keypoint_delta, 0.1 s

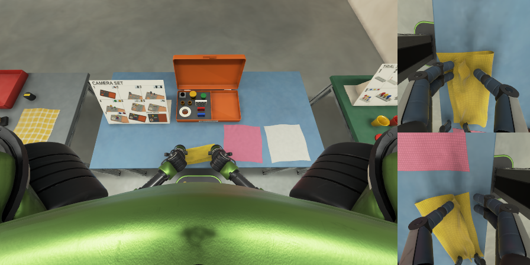R 98 930 193, 0 100 -3, 2 -3 -100, 36, tips 0 -27 146, 12 26 147, -12 26 147. L -103 929 192, 0 100 -2, -2 2 100, 36, tips 0 27 146, 12 -26 147, -12 -26 147. Base. Head 0 69. Camera 953, 0 93 36, 100 0 0

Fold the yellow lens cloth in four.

R500497500500500496500501505t500500500i500500500m500500500 L500498500500500496500501505t500500500i500500500m500500500 B500500500 E500499
